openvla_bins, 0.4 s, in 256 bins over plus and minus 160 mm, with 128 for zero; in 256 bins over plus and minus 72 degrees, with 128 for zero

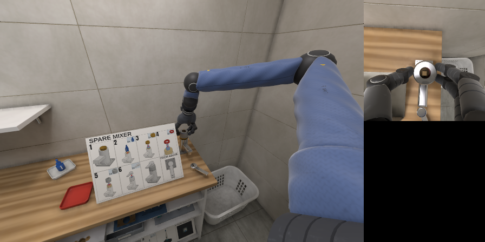R 12 72 844, -11 67 74, 95 -15 28, 48, tips 0 -36 176, 15 34 178, -15 35 178. Base. Camera 615, 0 -88 -48

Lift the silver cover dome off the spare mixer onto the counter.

124 87 110 128 128 128 56 128 128 128 128 128 128 128 128 128 128 128 128
